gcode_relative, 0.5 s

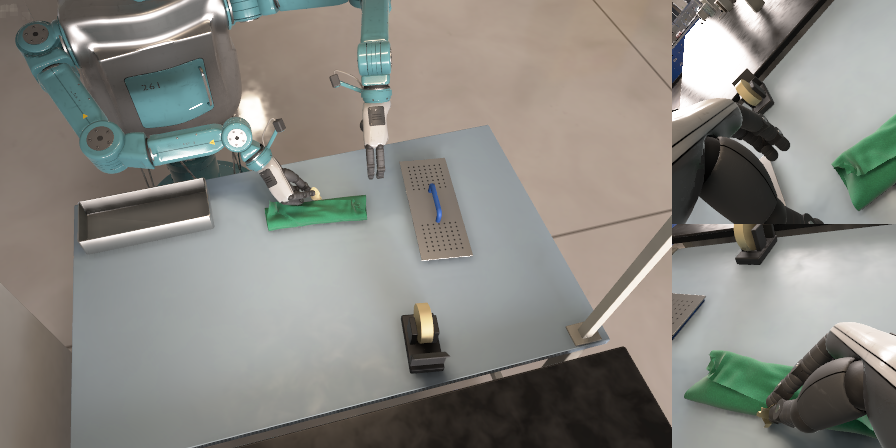R 558 222 878, -1 74 -67, 91 -27 -31, 0, tips 9 42 124, 17 49 125, 6 45 63. L 597 360 973, 0 0 -100, -96 28 0, 72, tips 15 -3 124, 22 -90 126, 4 -91 126. Base. Camera 1350 -39 1935, -53 22 -82, 39 92 -1

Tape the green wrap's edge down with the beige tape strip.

T1 G91 G1 X3.4 Y-0.8 Z0.2 A-0.2 B-0.6 C0.0 S0.0
